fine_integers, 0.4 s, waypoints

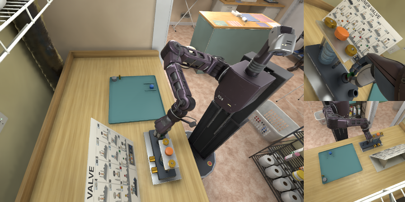R 531 -24 109, 0 0 -100, 100 -6 0, 9, tips 13 28 104, 20 50 105, 6 50 105, -9 35 47, -18 35 43. Base. Camera 784 187 723, -41 -51 -76, -84 54 9
53117,-2432,10942,-22900,-21473,65,918,1298,2845,10447,1992,5007,10548,566,5039,10540,-870,3522,4698,-1830,3519,4267,0,0,0

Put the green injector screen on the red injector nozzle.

53036,-2567,10602,-22903,-21472,71,0,1383,3781,10185,1908,4567,10415,536,4517,10333,-889,3539,4686,-1785,3471,4300,5,9,-2
